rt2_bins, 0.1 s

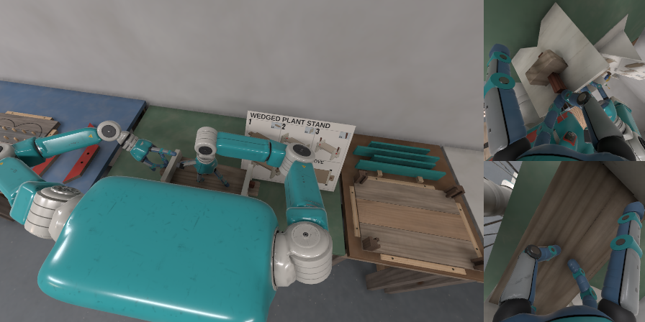R 328 46 137, 0 14 -99, 97 -25 -3, 20, tips 0 -17 123, 95 0 110, 0 16 123, -96 0 109. L 337 200 166, -4 -75 -66, 100 -4 -2, 0, tips 0 3 123, 91 0 112, 0 -6 123, -91 0 112. Base. Camera -92 -152 878, 57 8 -82, 17 -99 2

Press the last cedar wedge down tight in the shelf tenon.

0 128 128 128 128 128 128 215 128 128 128 128 128 128 128 128 128 128 128 128 128 128 126 128 128 128 255 128 122 123 127 128 128 128 137 120 129 128 128 128 128 128
